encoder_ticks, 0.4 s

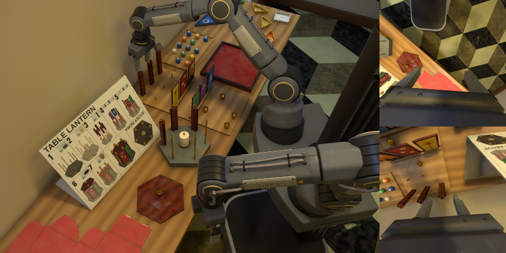R joints 29 39 0 59 -19 67 22, 535 -526 1017, 7 -5 -100, 72 69 2, 52. L joints -10 15 -2 96 -20 73 15, 435 221 1124, 0 0 -100, 0 100 0, 110. Torso joints 575. Base. Camera 556 573 1987, -12 -60 -79, -98 20 0
2379,2495,2046,2724,1829,2811,2293,52,1934,2215,2028,3144,1817,2880,2218,110,575,0,0,2048

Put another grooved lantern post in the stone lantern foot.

2412,2571,2063,2645,1821,2798,2174,52,1933,2215,2028,3144,1817,2880,2219,110,575,0,0,2048
